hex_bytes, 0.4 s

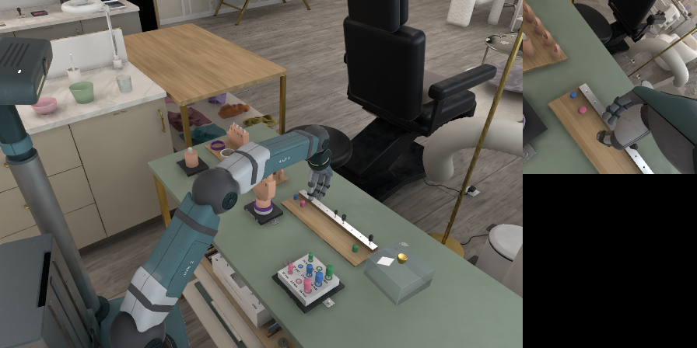R 157 786 955, -21 95 -23, 65 31 70, 21, tips 15 29 124, 24 65 125, 7 65 125. Camera 870, -1 59 81, 100 1 0

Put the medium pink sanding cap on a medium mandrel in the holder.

99F7F99048A97C4770C4F800800800800800800800800800
